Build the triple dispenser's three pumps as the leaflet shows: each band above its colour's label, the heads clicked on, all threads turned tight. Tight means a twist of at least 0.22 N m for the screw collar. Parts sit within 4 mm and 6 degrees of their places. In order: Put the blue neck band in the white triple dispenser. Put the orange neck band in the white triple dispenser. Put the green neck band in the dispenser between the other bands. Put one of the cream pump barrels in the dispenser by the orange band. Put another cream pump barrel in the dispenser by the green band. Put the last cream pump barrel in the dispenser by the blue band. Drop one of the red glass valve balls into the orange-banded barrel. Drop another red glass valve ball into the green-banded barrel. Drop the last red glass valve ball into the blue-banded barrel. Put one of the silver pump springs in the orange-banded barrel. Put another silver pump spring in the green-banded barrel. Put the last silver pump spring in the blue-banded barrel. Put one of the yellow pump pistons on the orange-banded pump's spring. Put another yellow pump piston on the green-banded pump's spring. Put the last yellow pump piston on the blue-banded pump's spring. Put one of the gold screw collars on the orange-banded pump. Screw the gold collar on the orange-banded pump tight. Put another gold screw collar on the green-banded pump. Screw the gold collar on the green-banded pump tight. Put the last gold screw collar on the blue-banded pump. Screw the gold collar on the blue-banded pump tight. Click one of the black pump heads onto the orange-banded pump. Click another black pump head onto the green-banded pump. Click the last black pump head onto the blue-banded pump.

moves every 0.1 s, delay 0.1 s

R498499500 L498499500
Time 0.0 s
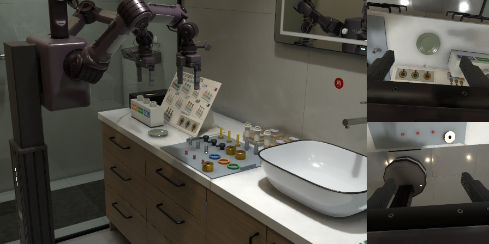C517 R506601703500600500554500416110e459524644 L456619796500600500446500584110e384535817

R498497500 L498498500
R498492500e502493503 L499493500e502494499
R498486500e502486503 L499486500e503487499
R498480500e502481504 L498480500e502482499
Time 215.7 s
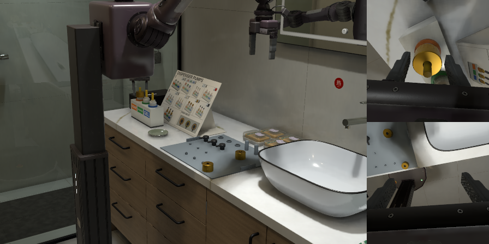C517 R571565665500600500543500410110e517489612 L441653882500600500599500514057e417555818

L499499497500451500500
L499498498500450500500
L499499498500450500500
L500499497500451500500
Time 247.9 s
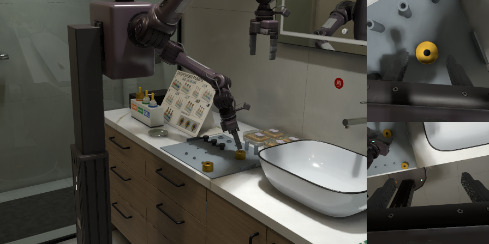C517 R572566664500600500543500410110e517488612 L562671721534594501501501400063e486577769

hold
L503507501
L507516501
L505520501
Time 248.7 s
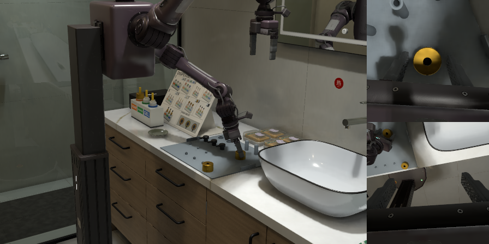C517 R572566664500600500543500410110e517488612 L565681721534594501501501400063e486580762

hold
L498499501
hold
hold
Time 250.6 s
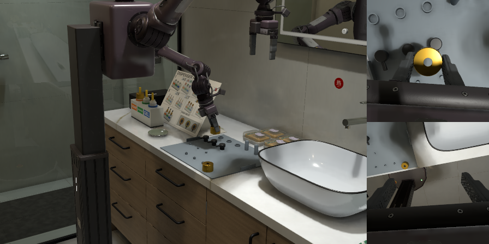C517 R572566664500600500543500410110e517488611 L535661756533594510529500404045e459572804

L464485541500491500500e465483524
L464485541500492500500
L465485540500492501500
L465485540500491501500
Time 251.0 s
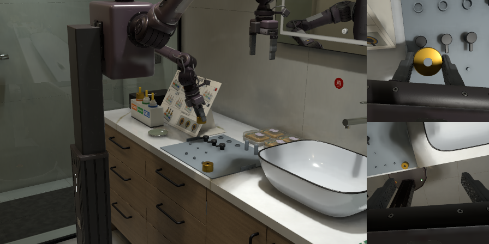C517 R572565665500600500543500410110e517489612 L520654775532594514541500409045e441564814

L465485540501491500500
L465485540501492500500
L464485540500492500500
L464485541500491500500
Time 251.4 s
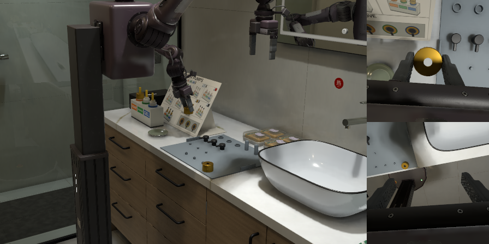C517 R572565665500600500543500410110e517489612 L506649791529594518552500414045e426558818

L465485540500491500500
L465484540500491500500
L465484540500491500500
L465485539500492500500
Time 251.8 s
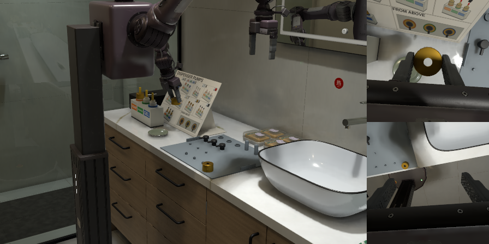C517 R571565665500600500543500410110e517488612 L489641812527594522564500424045e401546816

L465485539500492500500
L465485540500491500500
L464486540500491500500
L464488540500491500500e478489487
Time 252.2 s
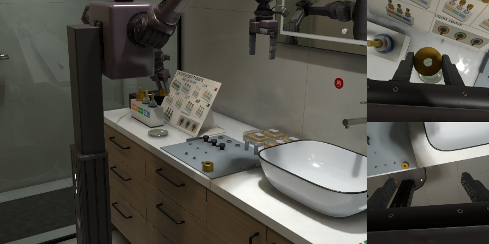C517 R571565665500600500543500410110e517488612 L474635830524594525574499433045e387537810

L464492540501491500500e483494489
L464496541501491500500e487496491
L464501540500492500500
L467505537500492500500
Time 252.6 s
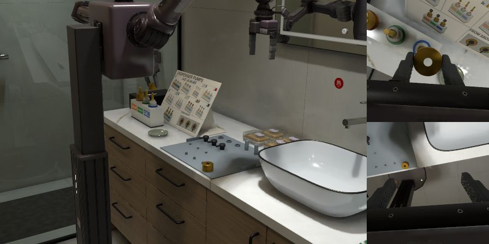C517 R571565665500600500543500410110e518488612 L460632846520594528581500442045e381535806

L474506529501493500500
L482504518501496500500
L490501508500498501500
hold
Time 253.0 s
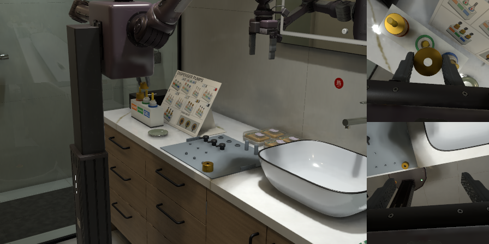C517 R571565665500600500543500410110e518488612 L449635860518594530587500450045e380534804

hold
hold
hold
hold
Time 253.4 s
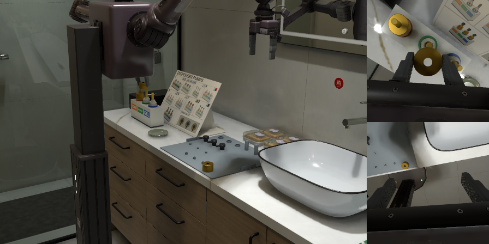C517 R571565665500600500543500410110e518488612 L448635861517594530587500451045e380534805

L500499498
hold
L500499497
hold
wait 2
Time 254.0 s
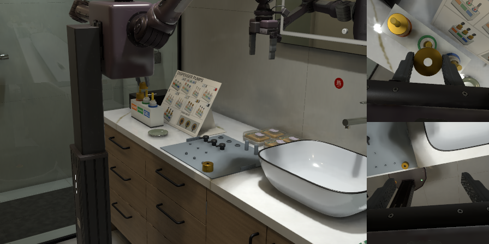C517 R571565665500600500543500410110e518488612 L448635860517594530587500451045e380534805

L504501507
L508504514
L507511513
L504516508
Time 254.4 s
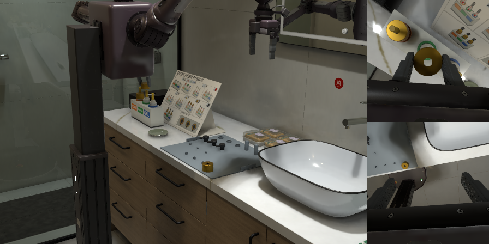C517 R571565665500600500543500410110e518488612 L451636864517594529587500451045e383535807

L501517503
L500515499
L499511498
L499510498
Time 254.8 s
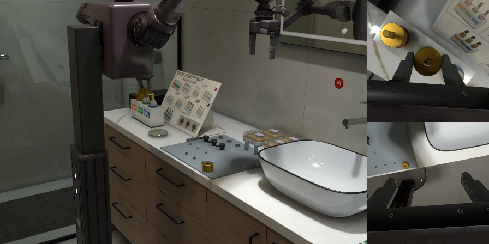C517 R571565665500600500543500410110e518488612 L452644866517594530587500451045e387538809

L499513499
L500517499
L500515499
L499510498
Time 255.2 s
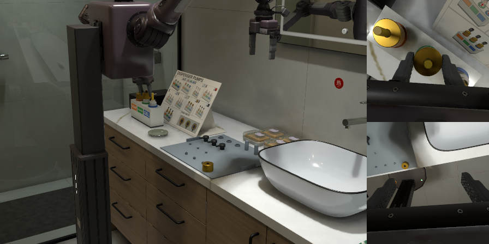C517 R572565665500600500543500410110e518488612 L451652866517594529587500451046e390540811

hold
L499502498
hold
hold
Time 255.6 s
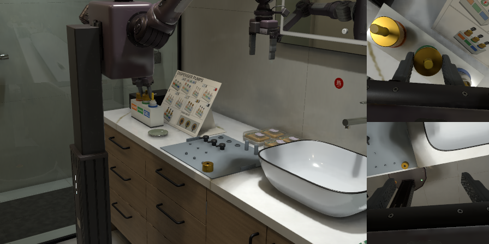C517 R571565665500600500543500410110e518488612 L451652866517594530587500451045e391540812

L500502499500500500512
hold
hold
hold
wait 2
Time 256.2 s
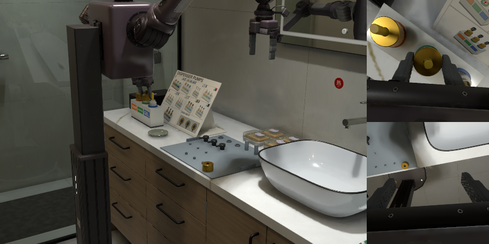C517 R571565665500600500543500410110e518488612 L451653866517594530587500451057e391540812

hold
L498498498498500501500
L498498498495500503500
L500499498491500505500
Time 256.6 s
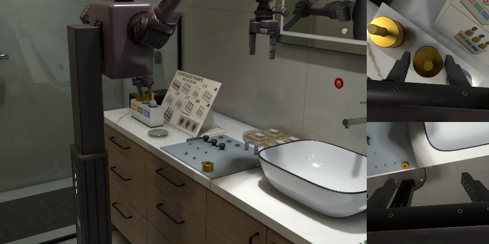C517 R571565665500600500543500410110e518488612 L451653866516594529587500451057e391541812

L500499498488500506500
L499499498487500507500
L499499498487500508500
L499499497489500506500
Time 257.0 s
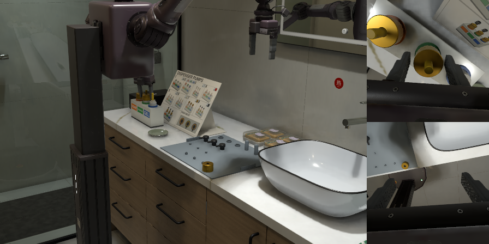C517 R572565665500600500543500410110e518488612 L451653866506599510587500451057e401546816

L499498497492500504500
hold
L500498498499500501500
hold
